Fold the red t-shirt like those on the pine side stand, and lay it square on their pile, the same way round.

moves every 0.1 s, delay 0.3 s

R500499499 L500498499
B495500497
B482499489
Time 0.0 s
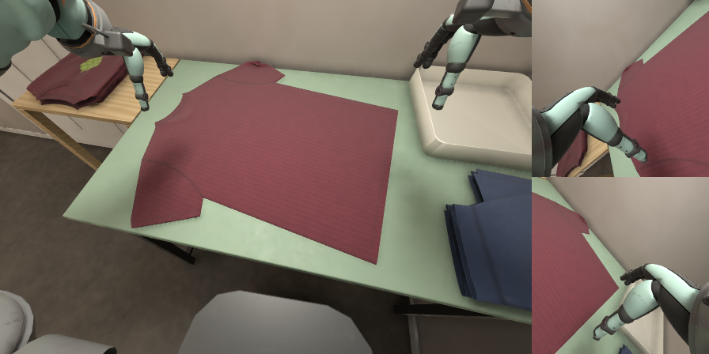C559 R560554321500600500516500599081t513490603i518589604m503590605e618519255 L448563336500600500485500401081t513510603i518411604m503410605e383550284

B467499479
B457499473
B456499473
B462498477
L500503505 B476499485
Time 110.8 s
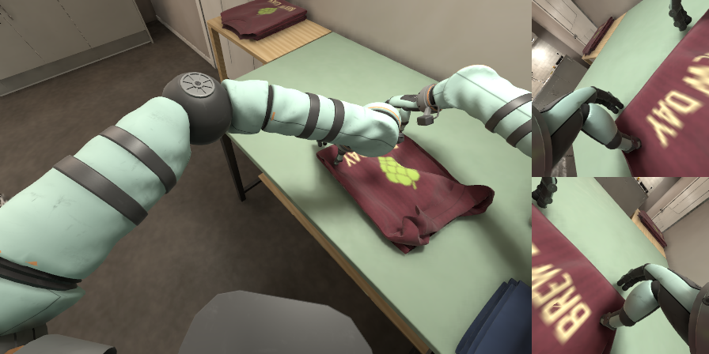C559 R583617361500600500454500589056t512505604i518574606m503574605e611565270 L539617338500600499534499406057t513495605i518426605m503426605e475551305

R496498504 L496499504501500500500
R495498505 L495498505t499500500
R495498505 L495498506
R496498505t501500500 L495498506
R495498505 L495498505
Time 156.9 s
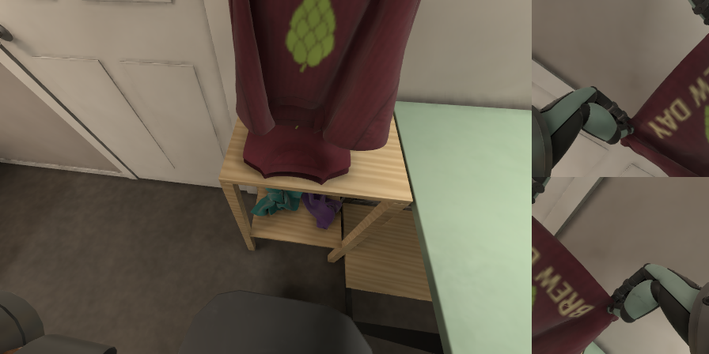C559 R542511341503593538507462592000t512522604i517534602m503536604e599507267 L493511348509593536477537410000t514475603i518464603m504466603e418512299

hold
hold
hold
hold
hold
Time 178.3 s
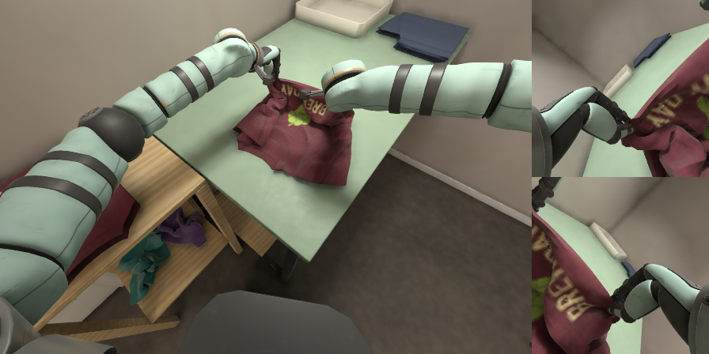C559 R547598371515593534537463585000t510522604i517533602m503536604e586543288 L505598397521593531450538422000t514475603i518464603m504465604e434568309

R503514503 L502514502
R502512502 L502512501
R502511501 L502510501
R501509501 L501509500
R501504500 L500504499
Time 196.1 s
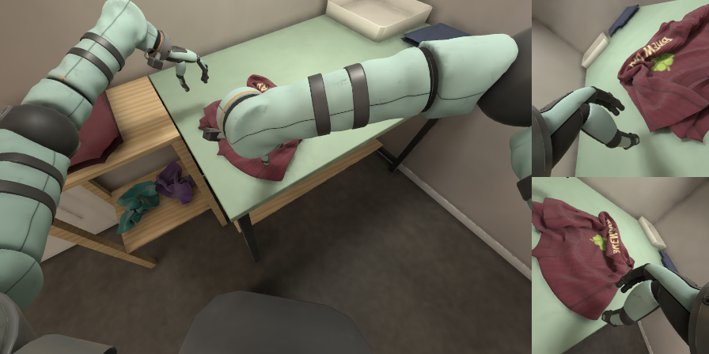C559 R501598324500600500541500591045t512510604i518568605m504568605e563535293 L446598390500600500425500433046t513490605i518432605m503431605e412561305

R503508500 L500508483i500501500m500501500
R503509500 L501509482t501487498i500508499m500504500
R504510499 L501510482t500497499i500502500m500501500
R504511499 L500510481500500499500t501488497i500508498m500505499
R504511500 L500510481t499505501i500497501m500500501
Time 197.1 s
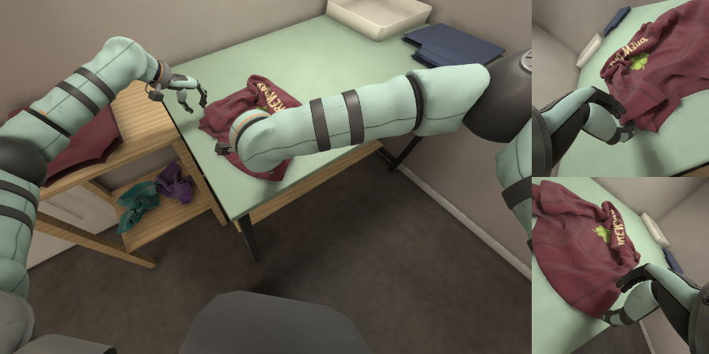C559 R503609325500600499541500591045t512510604i518568605m504568605e565542294 L446609375500600501426501433029t513480604i518440605m503439606e397569294

R501500499501500500500 L501499497
hold
hold
hold
hold
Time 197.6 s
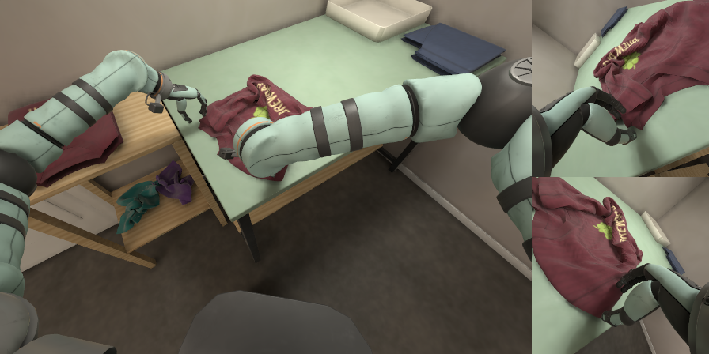C559 R504612325500600500541500591045t512510604i518568605m504568605e565544294 L446612370500600500425500433032t512483605i518438606m503438606e394570291

L500499500
hold
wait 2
R501501500 L501500497
R501504501 L501503495
R500506500 L501506495
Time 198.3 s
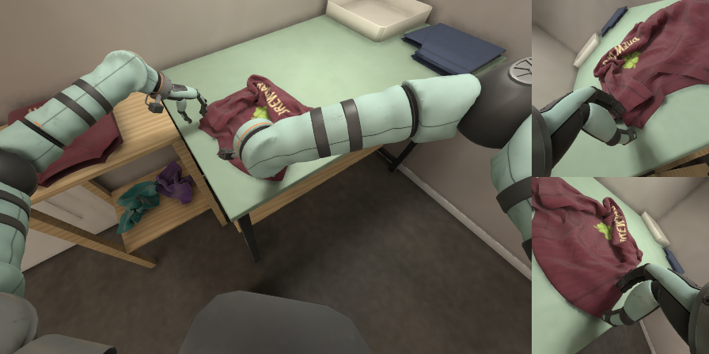C559 R504612325500600500541500591045t512510604i518568605m504568605e565544294 L446612370500600500425500433032t512483605i518438606m503438606e394570291

R500507500 L501507496
R501508500 L501508498
R501509499 L501508499
R501508499 L501507499
R501506498 L500506498
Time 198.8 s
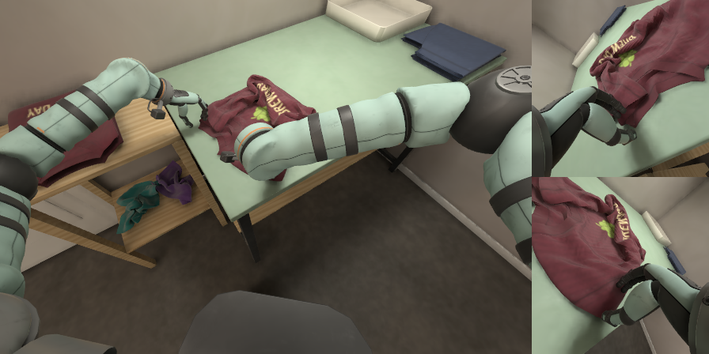C559 R504615326500600500541500591045t512510604i518568605m504568605e565546294 L446615369500600500425500433032t512483605i518438606m503438606e393571290

R501503498
Ri499500501 L501499499
hold
hold
L501499499m500501499
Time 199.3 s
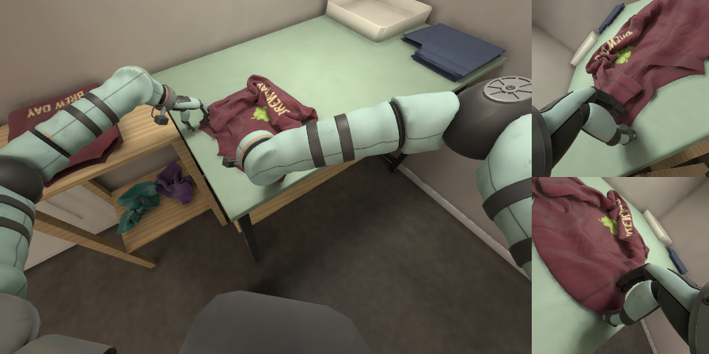C559 R504619326500600501541499591045t512510604i518569605m504568605e564549294 L446619369500600500425500433033t512483605i518438606m503438606e394574290

L501500499
R501501499
L501500499
hold
L500500499i500500499
L500501499
hold
R501502499i500500499
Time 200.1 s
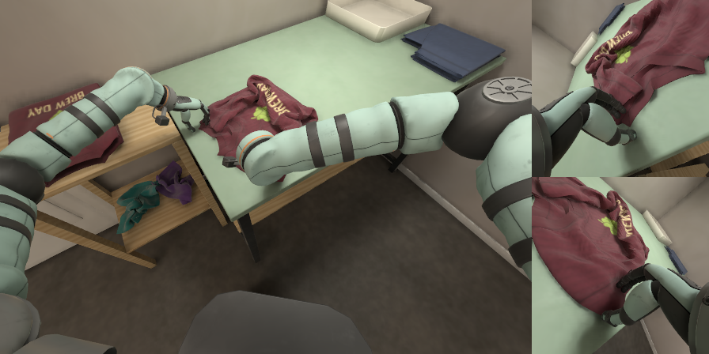C559 R504619327500600501541499591045t512510604i518568606m504568605e564549295 L446620369501600500425501433032t512483605i518438605m503438605e394574290

Li500500501m501500501
R501501498 L501501499
Ri500501500m499501500
hold
Ri500500501 Lm500499501
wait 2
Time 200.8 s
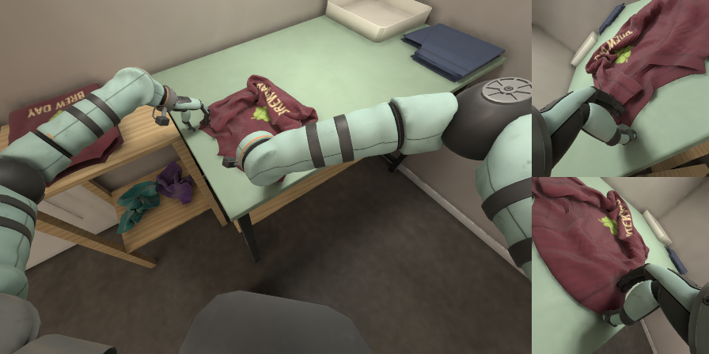C559 R504619327500600501541499591046t512510604i518569605m503569605e564550295 L446620370501600501426501433032t512483605i518439605m504439605e394574290

Rt500505500i500495500m501495500 Lt500495500i500505500m500505500
L500501499499501501500
Rt500505500i500495500m500495500 Lt500495500i500505500m500505500
Rt500504500i500495500m500495500 Lt500495500i500506500m500505500
Rt500504500m500495500 Lt500495500i500506500m500505500
Rt500504500i500495500m500495500 Lt500496500i500507500m500505500
Rt500504500i500495500m500495500 Lt500495500i500507500m500506500
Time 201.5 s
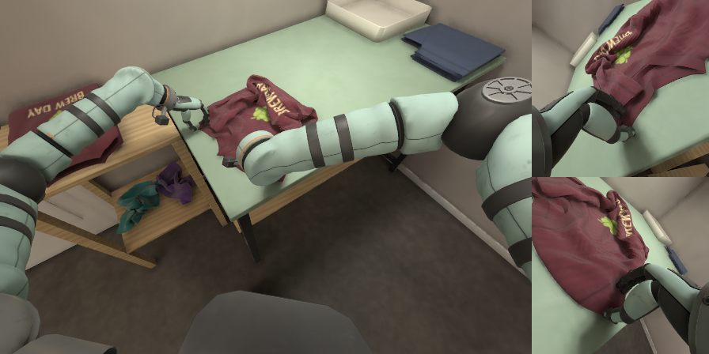C559 R504619327500600501541499591038t513515604i518567605m503564605e564550295 L446620370501600500425501434024t513478605i518441606m504443605e394574290

Rt500504500m500495500 Lt500495500i500508499m500506500
Rt500504500i500495500m500495500 Lt500495500i500509499m500506500
R500502498t500504500i500495500m500494500 Lt500495500i500508499m500506500
Rt500504500i500495500m500494500 L500501498t500495500i500507500m500506500
R500501498t500504500i500499500m500494500 Lt500495500i500507499m500506500
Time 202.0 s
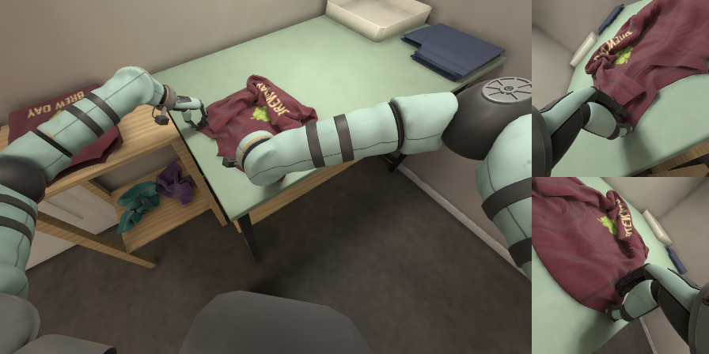C559 R504619327500600501541499591028t513520604i518564605m503558606e564550295 L446620370501600500425501434009t513471605i518449606m504450606e394574290

Rt500504500m500494500 Lt500495500i500508498m500506499
Rt500504500m500494500 Lt500494500i500507498m500506500
Rt500505500m500493499 Lt500494499m500505499
Rt500505500m500493499 L499501499t501486495i498509497m500504498
Rt500505500m500494499 Lt503472487i497518491m501510494
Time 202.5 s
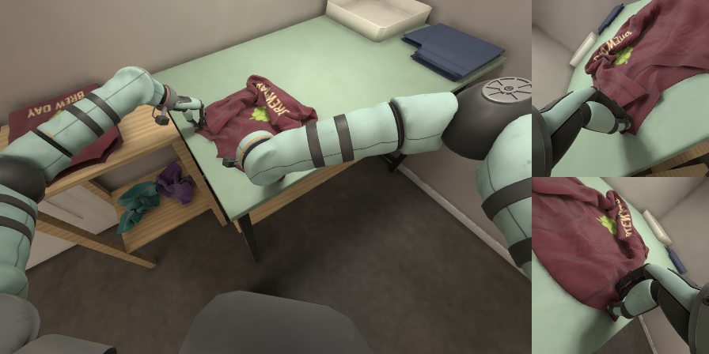C559 R504619327500600501541499591019t513525605i518564606m503550606e564550295 L446620369500600500425500434000t513465605i518457606m504458606e394574290

Rt500505500m500494500 Lt505464481i496523487m501513493
Rt500506500m500494500
Rt500507499m500495499 L500501499t506470483
Rt500508499m500496498
R500501498t500509499
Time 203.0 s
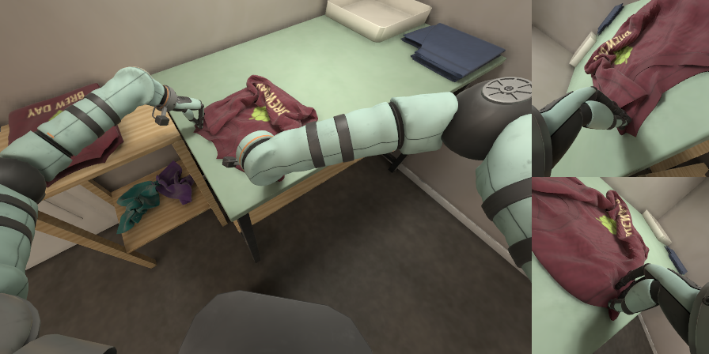C559 R504619327500600501541499591010t513530605i518564606m503542607e564550295 L446620369500600500425500434000t511458604i518460605m503461605e394574290

Rt500510496i500495499m501494497
Rt502522490i500486497m502490495
Rt503533483i499477494m502486492 L500502499
Rt502531483i499479494m502486492
Rt501527485 L500501498
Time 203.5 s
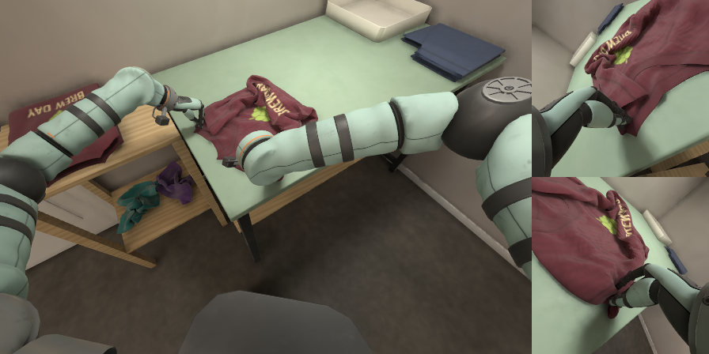C559 R504619327500600501541499591003t514536605i518562605m503541607e564549295 L446620369500600500425500434000t512457604i518461605m503462605e394574290

R500501499
hold
R501501499t501525484
hold
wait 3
R501498499499500500500 L500498499
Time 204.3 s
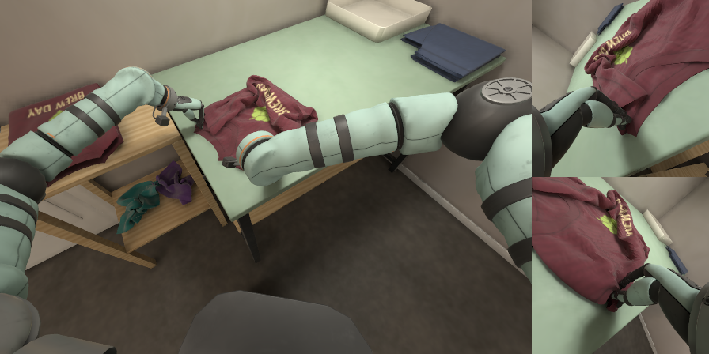C559 R504619327500600501541499591000t516544603i517557605m503536604e564550295 L446620370500600500425500434000t512457604i518461605m503462605e394574291

R501495499 L499493499
R501492500 L500489500500499500500
R502490499 L501486500t506471483
R502489499m501495497 L500485500
R502488500m500499499 L500484500
R502488500t502522486 L501483502
R502489500 L501483503t501504501i499498501m500497500
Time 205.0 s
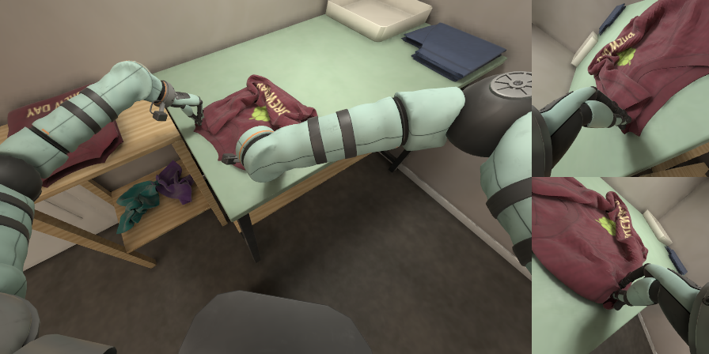C559 R504617326500600500541500591000t515546602i517558605m505529600e565548294 L446616369500600500426500433000t512457604i518461605m503462605e394572290

R503489501501501500500 L501484503501500499500t501506501
R503488501 L501484504m500497500
R502489500502501499500i500481493 L501484504502500499500t501503500
R502490501 L502485504502500498500t501498499i500505499m500500499
R502491501502500499500t503520487 L502486505502500498500t501500499i500503499m500499500
